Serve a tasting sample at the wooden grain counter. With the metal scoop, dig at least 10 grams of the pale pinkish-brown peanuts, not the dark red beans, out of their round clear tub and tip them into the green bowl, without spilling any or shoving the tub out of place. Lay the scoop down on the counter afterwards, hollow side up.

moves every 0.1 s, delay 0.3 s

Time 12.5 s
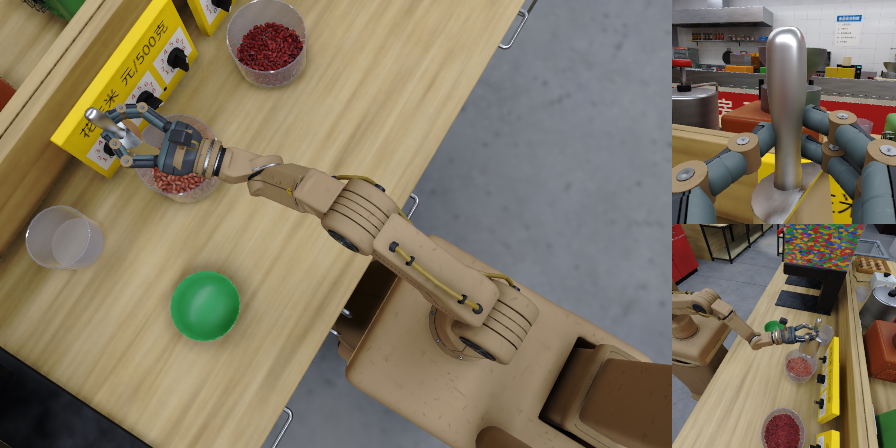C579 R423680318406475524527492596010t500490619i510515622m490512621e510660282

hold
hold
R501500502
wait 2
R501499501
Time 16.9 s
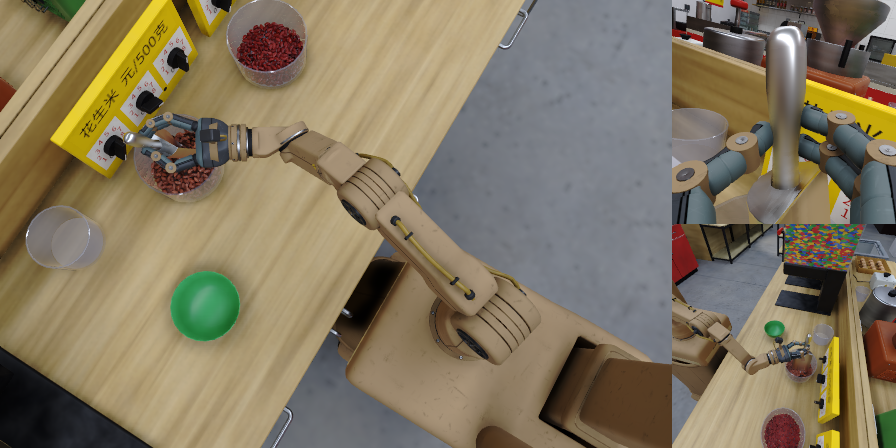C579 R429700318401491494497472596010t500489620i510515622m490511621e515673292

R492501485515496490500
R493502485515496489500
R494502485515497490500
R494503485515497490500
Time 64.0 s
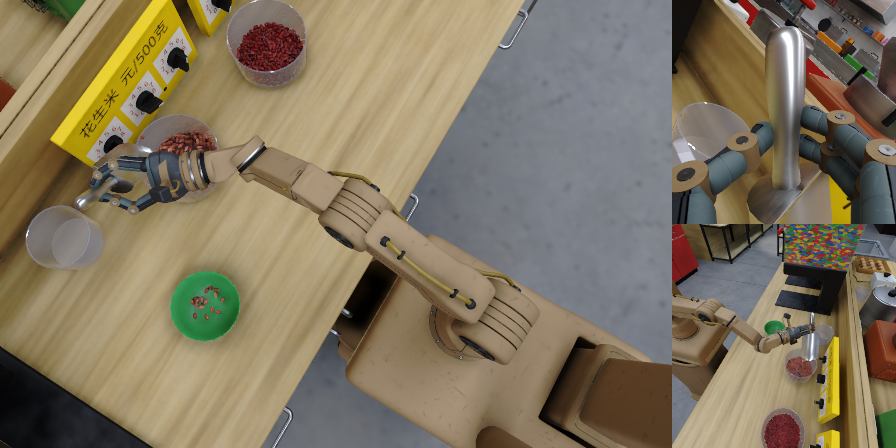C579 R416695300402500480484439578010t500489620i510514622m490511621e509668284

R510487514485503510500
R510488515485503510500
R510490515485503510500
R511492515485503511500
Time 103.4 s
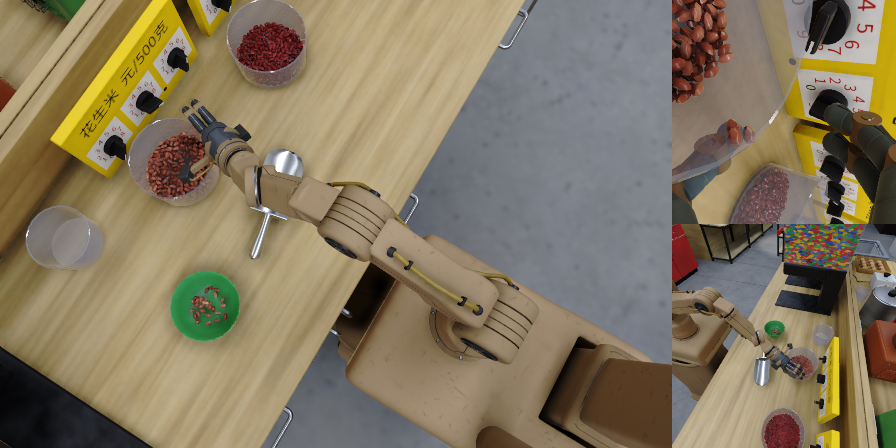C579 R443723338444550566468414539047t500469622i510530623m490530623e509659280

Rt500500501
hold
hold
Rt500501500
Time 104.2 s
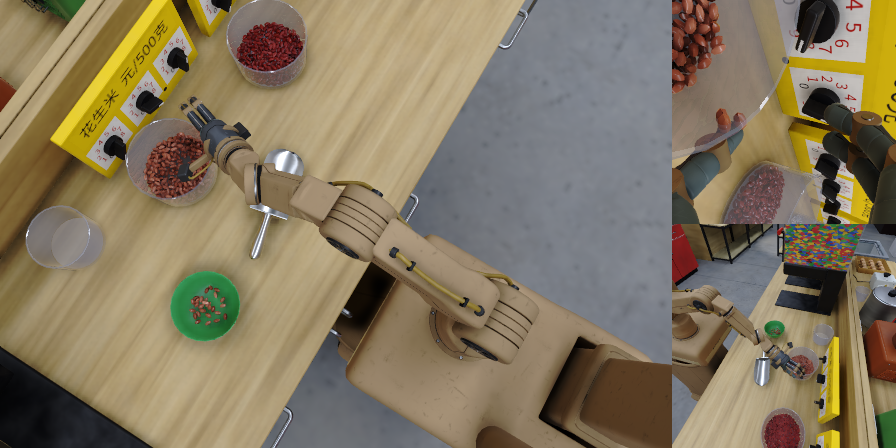C579 R443721338444550566468413539047t500468623i510530623m490530623e509658279

hold
hold
hold
hold
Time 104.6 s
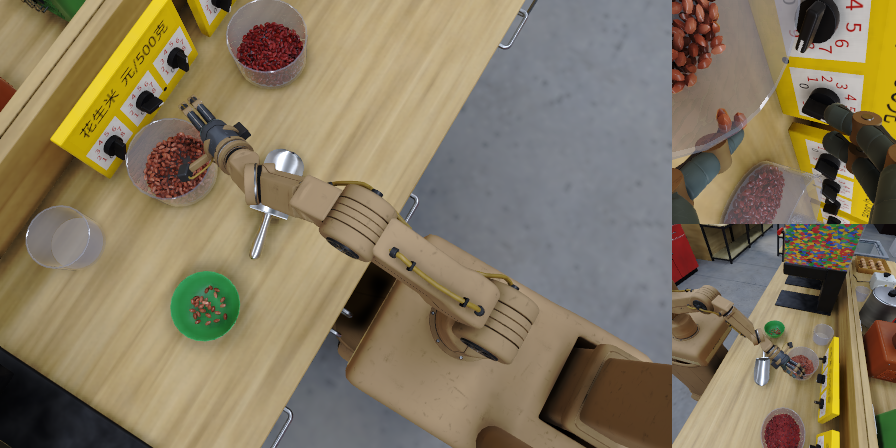C579 R443721338444550566468413539047t500469622i510530623m490530623e509658279

hold
hold
hold
hold
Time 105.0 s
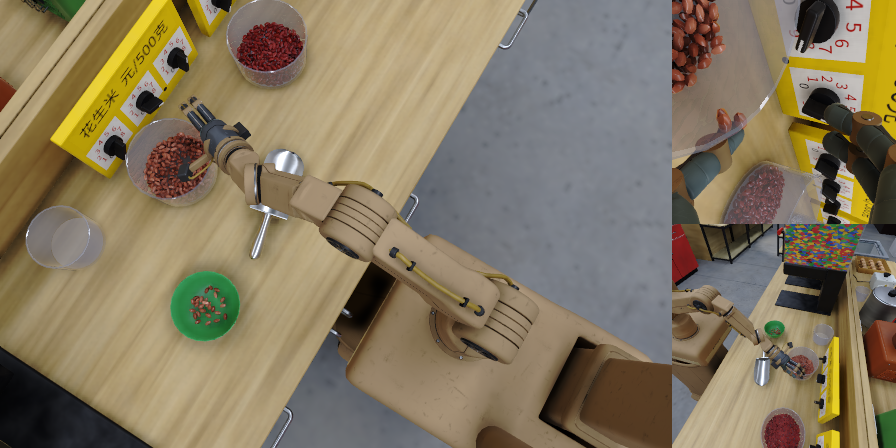C579 R443721338444550566468413539047t500469622i510530623m490530623e509658279

hold
hold
hold
hold
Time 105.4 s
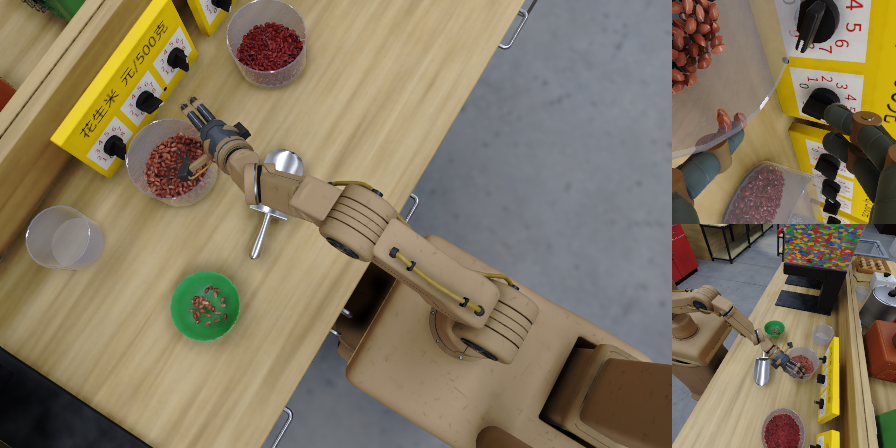C579 R443721338444550566468413539047t500469622i510530623m490530623e509658279

Rt500501499
hold
hold
hold
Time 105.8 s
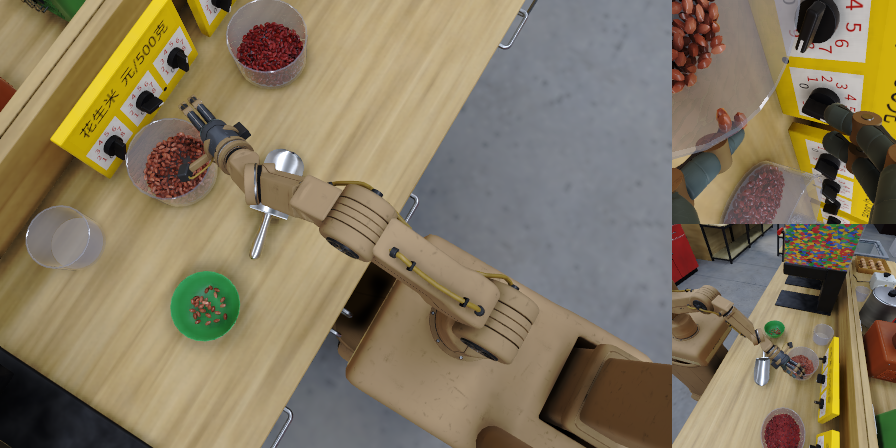C579 R443721338444550566468413539046t500469622i510530623m490530623e509658279

hold
Rt500500501
hold
hold
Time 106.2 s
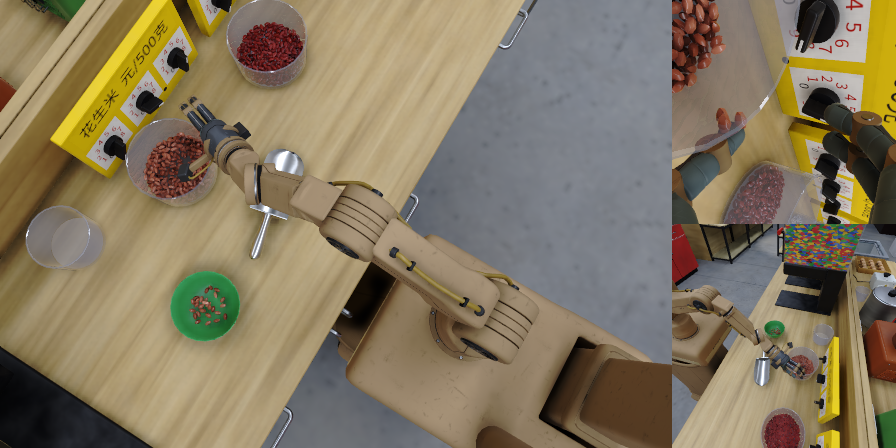C579 R443721338444550566468413539046t500469622i510530623m490530623e509658279

hold
hold
hold
hold
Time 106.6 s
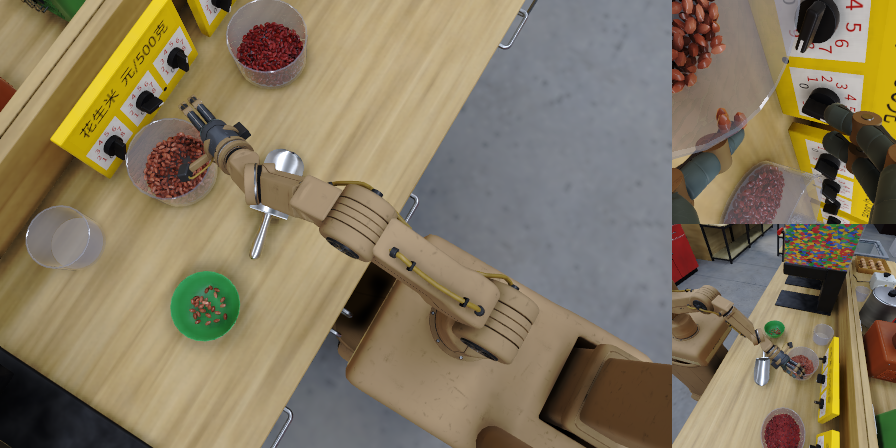C579 R443721338444550566468413539046t500469623i510530623m490530623e509658279

Rt500500499
hold
hold
hold
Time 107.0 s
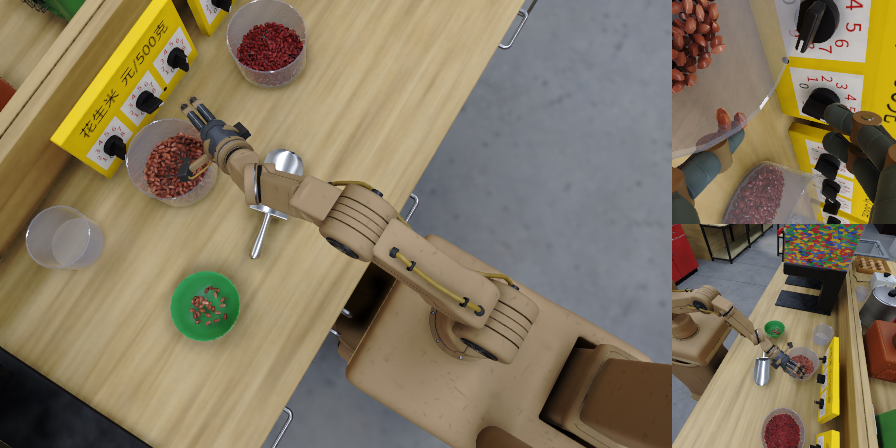C579 R443721338444550566468413539046t500469623i510530623m490530623e509658279

hold
hold
hold
hold
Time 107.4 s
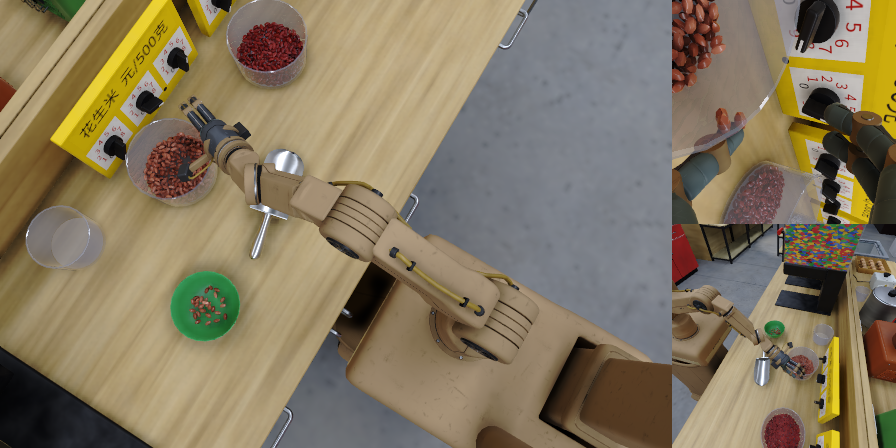C579 R443721338444550566468413539047t500469622i510530623m490530623e509658279

Rt500500501
hold
hold
hold
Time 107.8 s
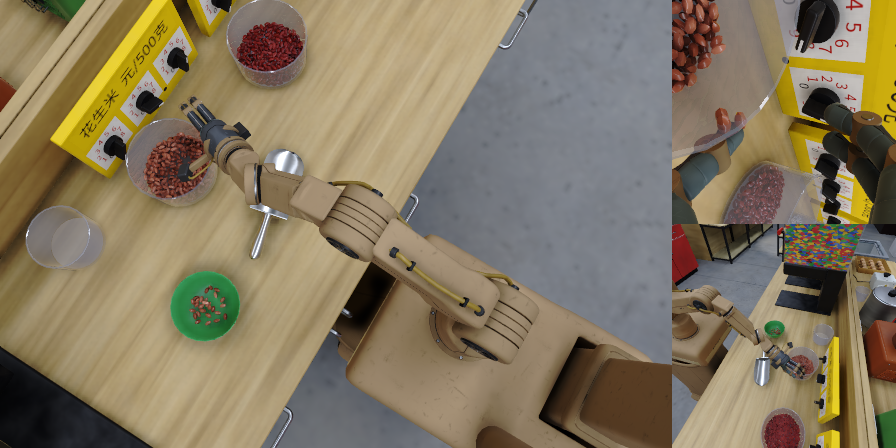C579 R443721338444550566468413539047t500469622i510530623m490530623e509658279

hold
hold
hold
hold
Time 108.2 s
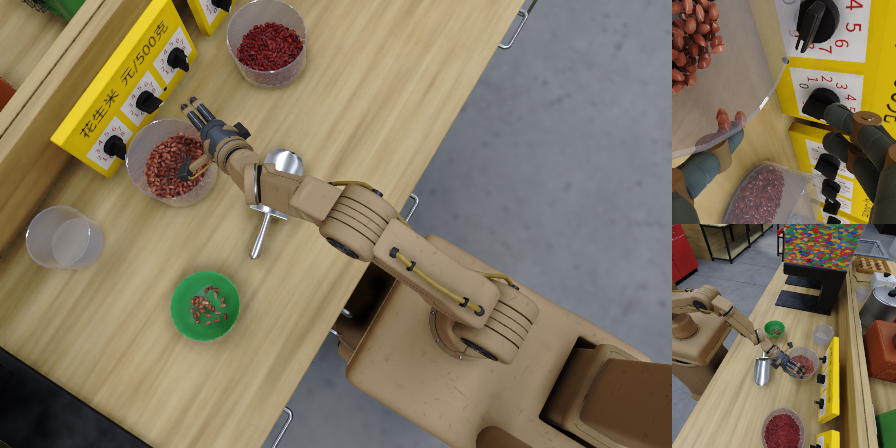C579 R443721338444550566468413539047t500469623i510530623m490530623e509658279

hold
hold
hold
hold
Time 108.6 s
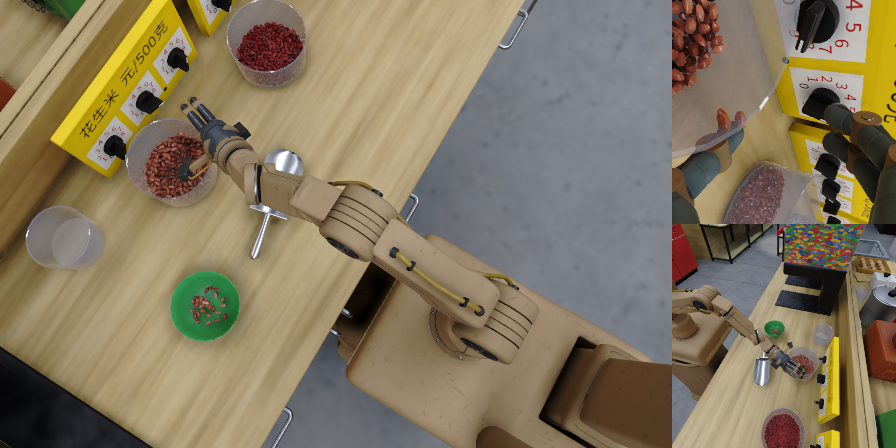C579 R443721338444550566468413539047t500469623i510530623m490530623e509658279

hold
hold
hold
hold
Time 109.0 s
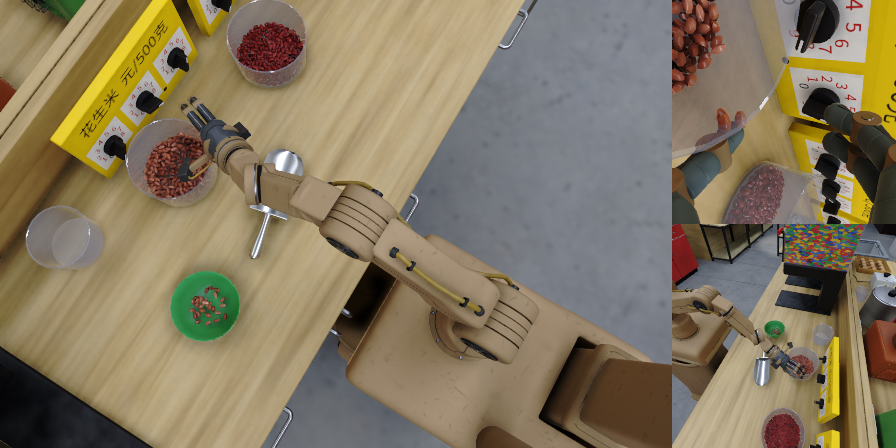C579 R443721338444550566468413539047t500469623i510530623m490530623e509658279

hold
hold
hold
hold
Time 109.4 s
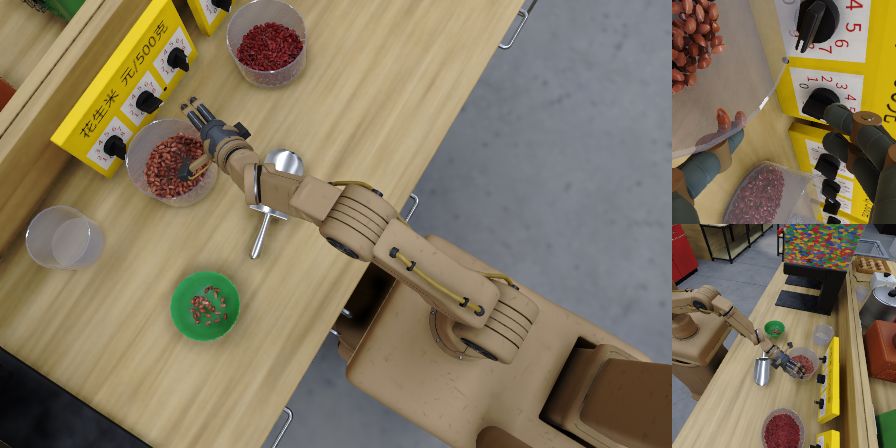C579 R443721338444550566468413539047t500469623i510530623m490530623e509658279

hold
hold
hold
hold
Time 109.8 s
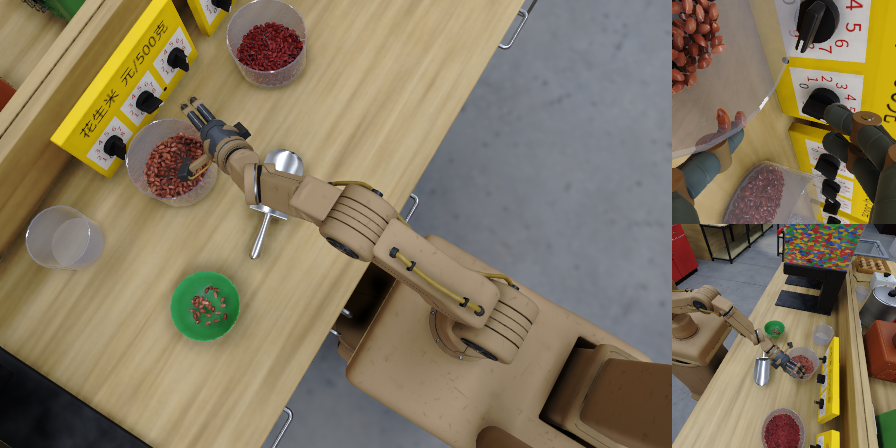C579 R443721338444550566468413539047t500469623i510530623m490530623e509658279

hold
hold
hold
hold
hold
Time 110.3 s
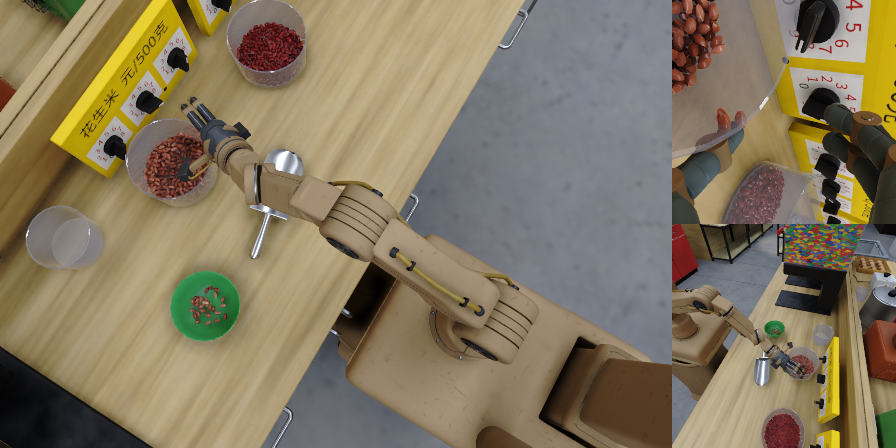C579 R443721338444550566468413539047t500469623i510530623m490530623e509658279

R500501500500495500500
R501501500500490500500
R501501500500489500500
R500501500500490501500t500500499
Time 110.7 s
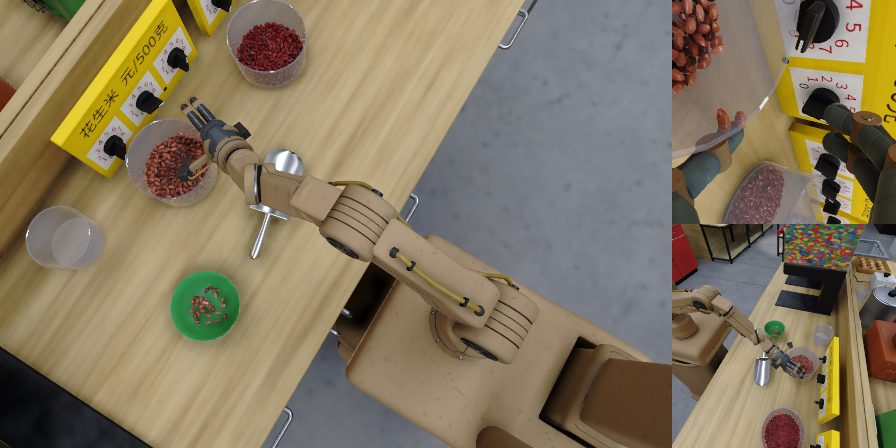C579 R443721338443550566468413538047t500469623i510530623m490530623e510658280

R499501500500493500500
R499500499
R499500499
R498500499
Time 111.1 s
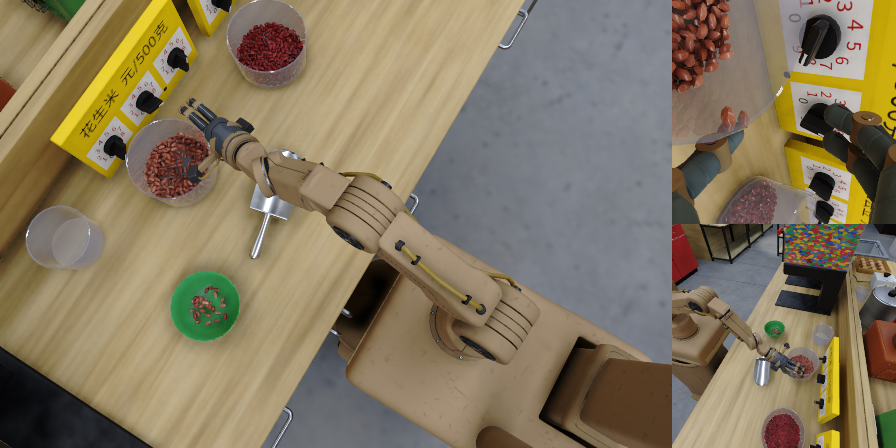C579 R443722338434550556463413532047t500469622i510530623m490530623e512657283

R498500499
R499500499
hold
Rt500500501
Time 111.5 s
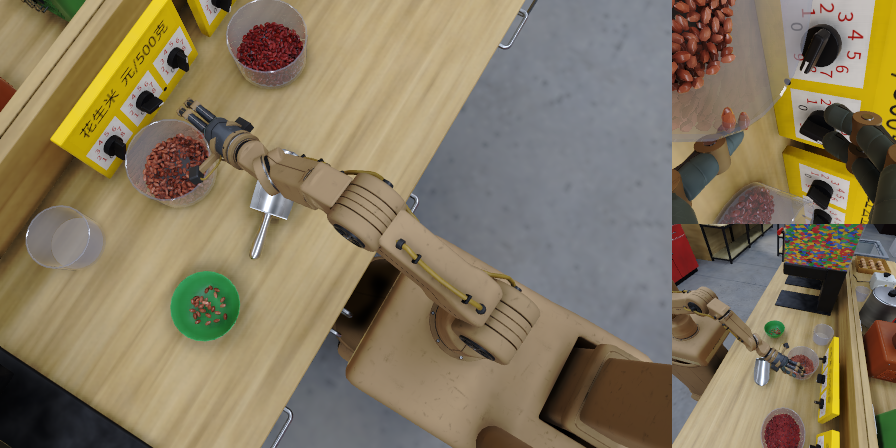C579 R442721337434550556462413532047t500469622i510530623m490530623e512657282

hold
hold
Rt500501500
R500500500
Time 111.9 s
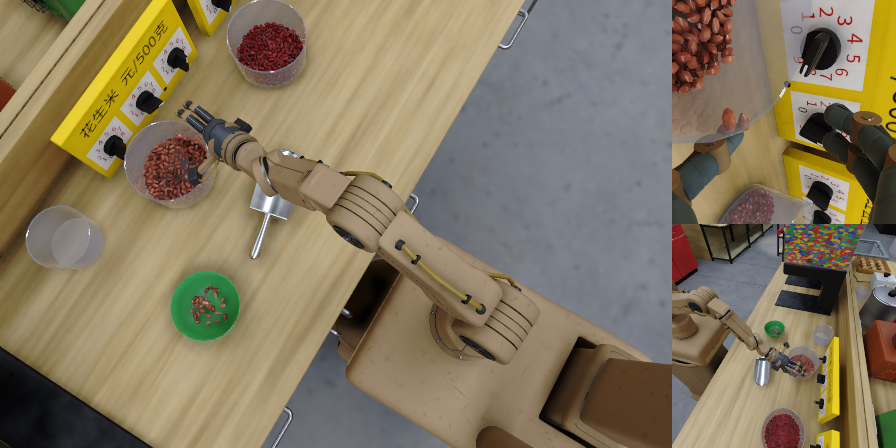C579 R442721337434550556462413532047t500469622i510530623m490530623e512657282

hold
hold
hold
hold
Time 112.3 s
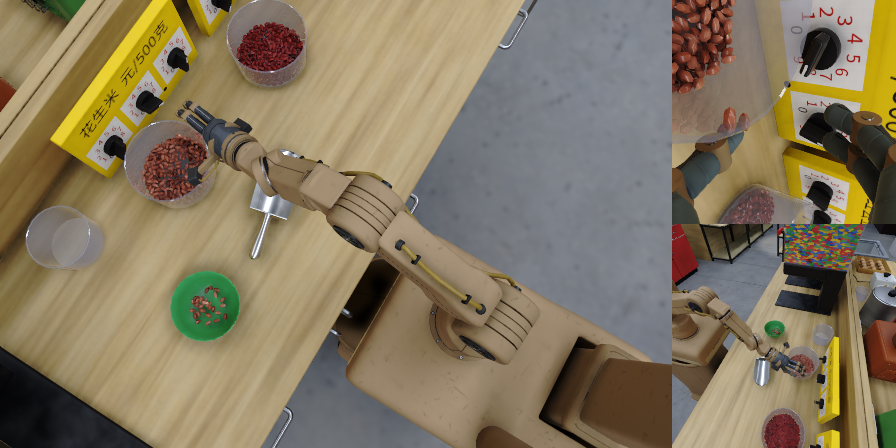C579 R442722337434550556462413532047t500469622i510530623m490530623e511657282

hold
hold
hold
hold
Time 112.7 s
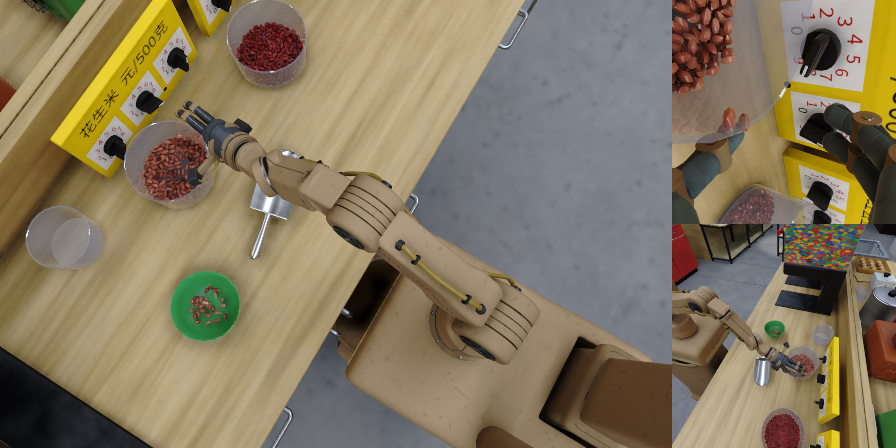C579 R442721337434550556462413532047t500469622i510530623m490530623e511657282

hold
hold
hold
hold
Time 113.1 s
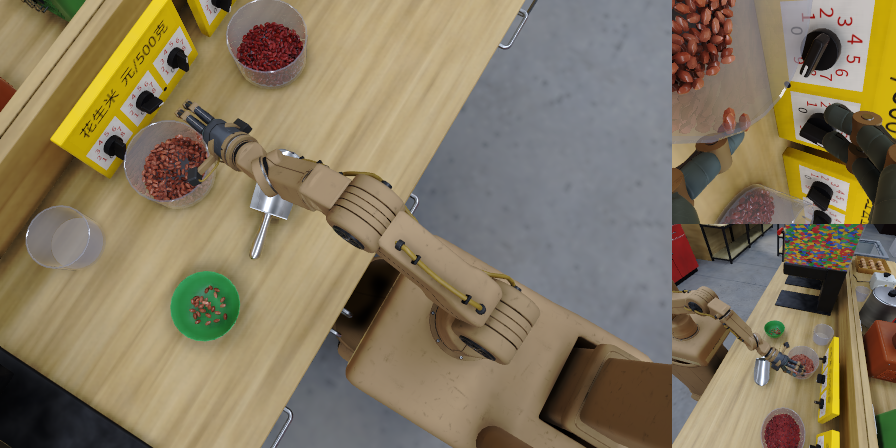C579 R442721337434550556462413532046t500469622i510530623m490530623e511657282

hold
hold
hold
hold
R502498502499501501500
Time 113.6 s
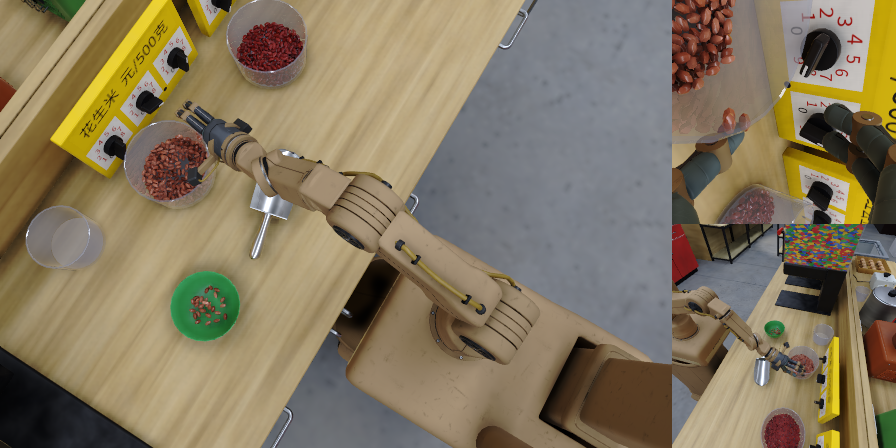C579 R442721337434550556462413532046t500469622i510530623m490530623e511657282

R504494504497502502500
R504489504495505504500
R503486502492508506500t500502500i500498500m500498500
R501487500490509508500t500505499i500497500m500497500
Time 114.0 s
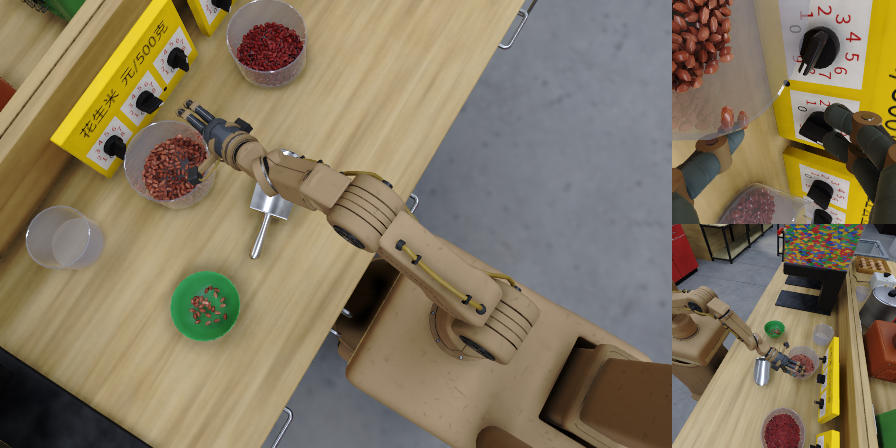C579 R442721337434550556463413533046t500469622i510530623m490530623e512657282

R501490498489511509500t500502500i500498500m500498500
R502495495489511509500t500504500i500497500m500497500
R502499494488511509500t500511497i500491498m500491498
R501501493488512509500t500504500i500495500m500495500
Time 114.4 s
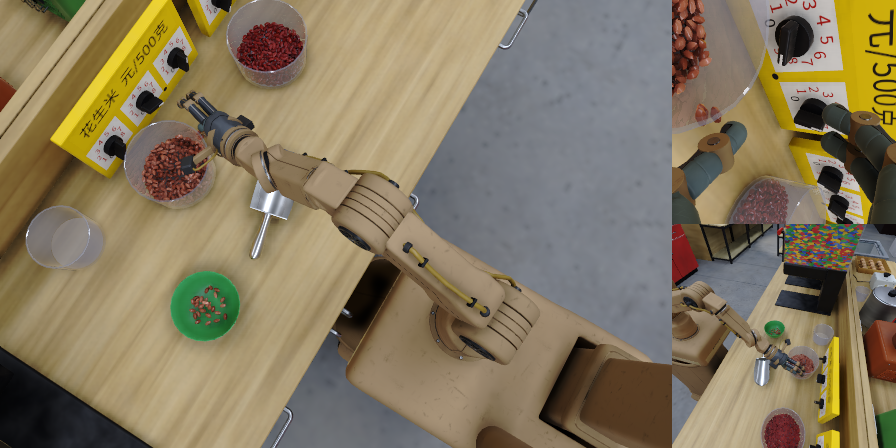C579 R443715337436550558479416550041t500472622i510528623m490528623e513652281

R502501493488512509500t500506499i500495499m500495499
R502501493488511509500t500513497i500489498m500490498
R502501493488511509500t500502501i500497501m500497501
R502502494488511509500t500503500i500497500m500497500
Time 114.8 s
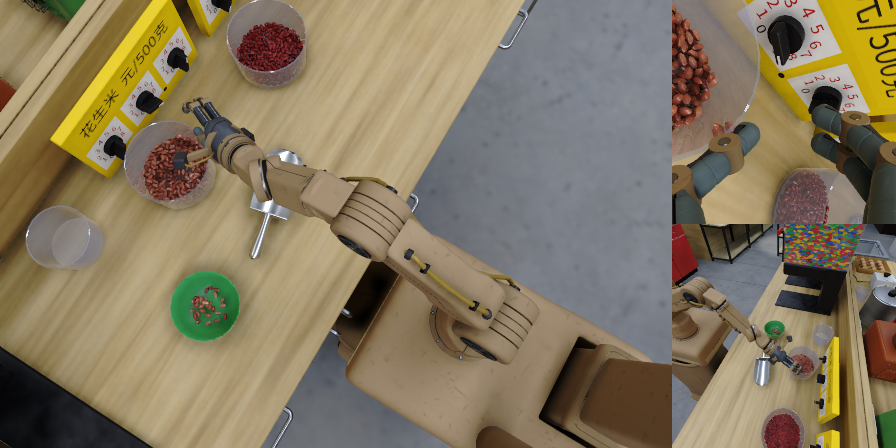C579 R444715334439552560501425566030t500478621i510522623m490522622e513651278

R501502495488511509500t500495502i500502501m500502501
R500503497488511509500m500501501
R500504498488512509500t500497501
R500504499489512508500
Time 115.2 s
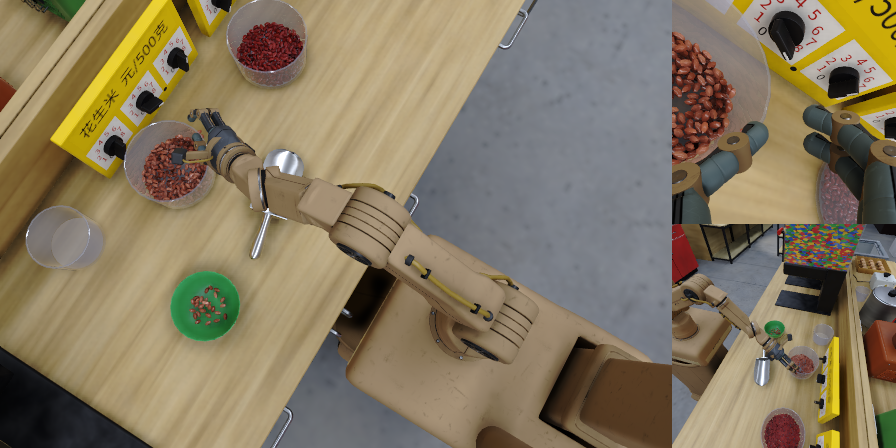C579 R444716331441554560520438575020t500483621i510518623m490518622e512650277

R500504500489511508500
R500504501488511509500
R500505500488511509500
R500505500488511509500
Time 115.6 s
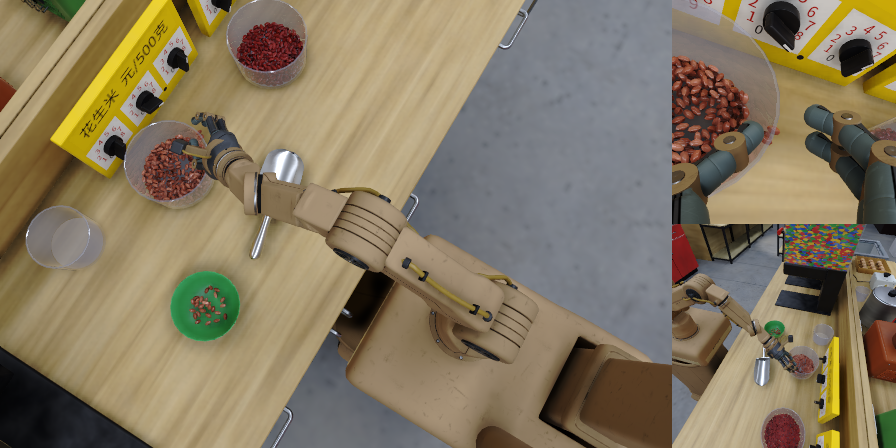C579 R444717330445557561542455579024t500481622i510518623m490519623e511650275

R499505501488511509500
R500507501488511509500
R500508501489511509500
R500508501490510508500
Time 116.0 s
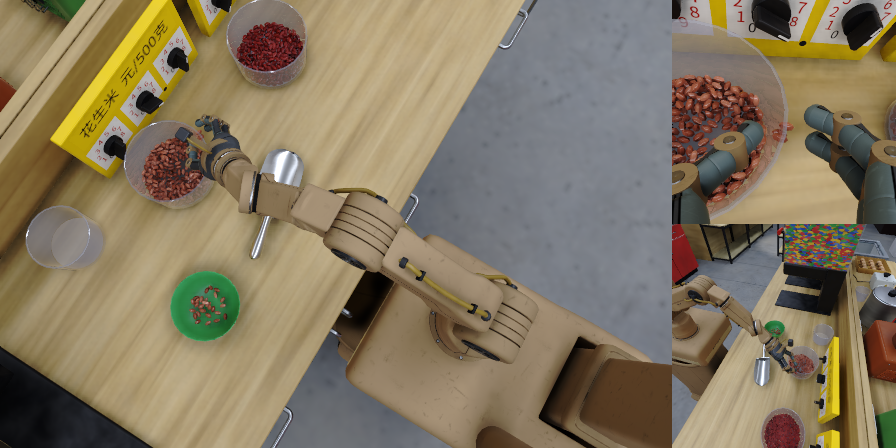C579 R444720330447560559562480576024t500481622i510518623m490519623e510652276

R501507500492508506500
R501504501495504503500
hold
R500500501500500500500
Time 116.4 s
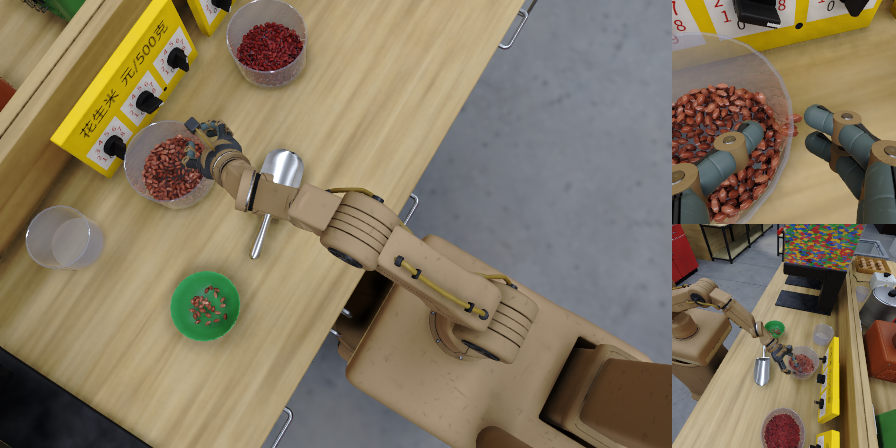C579 R444723329448562558573497568024t500481622i510518623m490519623e510654276

hold
hold
R501503502500501500500
R501506503500502500500
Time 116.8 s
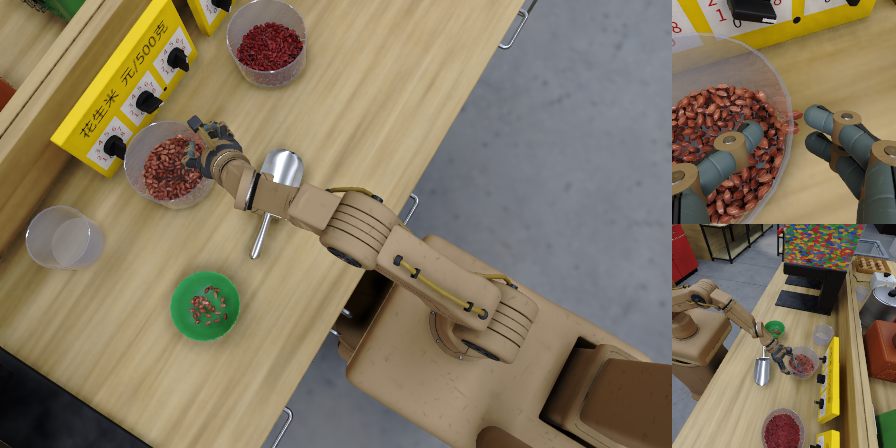C579 R444724329448563558575500567024t500481622i510518623m490519623e509654276

R501508503500503501500
R501510503500503500500
R501509503500502500500
R501508503500501500500
